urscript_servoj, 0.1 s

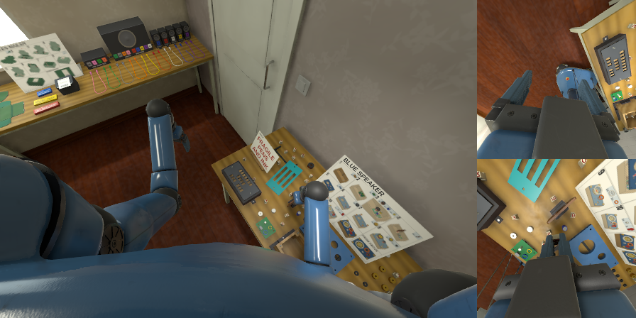R joints -2 -11 108 -2 -87 -10, 409 -214 929, 18 -3 -98, 20 -98 7, 13. L joints 19 21 94 0 -114 -19, 521 368 1055, 0 0 -100, 0 -100 0, 94. Torso joints 845. Base. Camera 97 12 1755, 50 9 -86, 17 -98 0
servoj([-0.0300, -0.1877, 1.8818, -0.0357, -1.5120, -0.1784]) # right
rq_move(219) # right
servoj([0.3323, 0.3584, 1.6343, -0.0008, -1.9928, -0.3325]) # left
rq_move(0) # left
set_torso([0.845])
set_base([0.000, 0.000, 0.0000])

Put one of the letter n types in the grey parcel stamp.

servoj([-0.1992, -0.1107, 1.8339, -0.0420, -1.5253, -0.1408]) # right
rq_move(224) # right
servoj([0.3330, 0.3587, 1.6336, 0.0001, -1.9925, -0.3329]) # left
